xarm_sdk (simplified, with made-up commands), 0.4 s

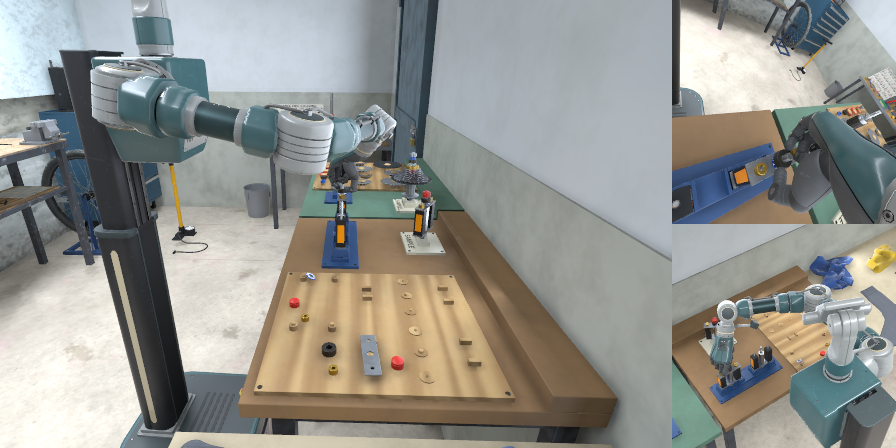R 450 152 115, 0 0 -100, -71 70 0, 14, tips 17 26 106, 17 67 107, 6 44 74, -10 40 66, -21 39 60. Base. Camera 498 -869 440, -6 92 -38, 100 7 1
arm.set_servo_cartesian([449.5, 151.9, 115.3, 179.8, 0.2, -134.4])
arm.set_gripper_position(127)
arm.move_thumb(17.5, 26.2, 106.4)
arm.move_index(17.2, 67.3, 107.4)
arm.move_middle(5.8, 43.8, 74.3)
arm.move_ring(-9.8, 40.3, 66.2)
arm.move_little(-21.0, 38.7, 59.9)
base.move(0.0, 0.0, 0.0)

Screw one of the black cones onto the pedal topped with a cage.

arm.set_servo_cartesian([450.3, 152.7, 113.6, 180.0, 0.2, -144.1])
arm.set_gripper_position(64)
arm.move_thumb(17.5, 31.2, 106.4)
arm.move_index(18.2, 62.3, 107.5)
arm.move_middle(5.7, 43.9, 74.5)
arm.move_ring(-9.9, 40.3, 65.3)
arm.move_little(-20.7, 38.6, 59.9)
base.move(-0.1, -0.1, 0.0)
